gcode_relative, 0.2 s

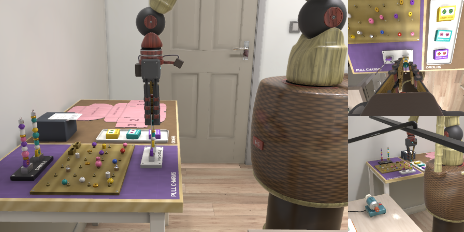R 522 -71 111, -1 0 -100, -22 -98 0, 16. Base. Camera 661 808 368, -22 -94 -27, -97 22 1

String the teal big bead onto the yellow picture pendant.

G91 G1 X-0.7 Y-0.4 Z-9.2 A-0.1 B-0.1 C0.0 S25.8
